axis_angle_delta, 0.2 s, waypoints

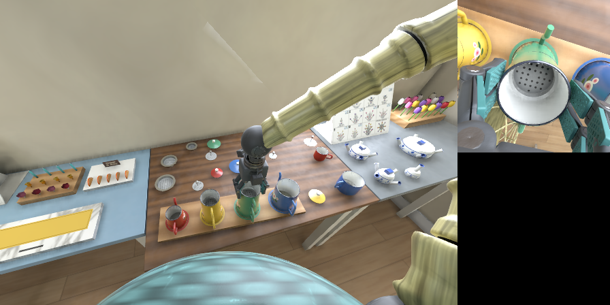R 475 -90 952, 0 0 -100, 17 -99 0, 78. Base. Camera 131 -3 1490, 70 -2 -71, -3 -100 0

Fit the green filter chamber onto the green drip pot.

position: 0.0 0.0 -0.1; gripper: 9.2
base: 0.0 0.0 0.0
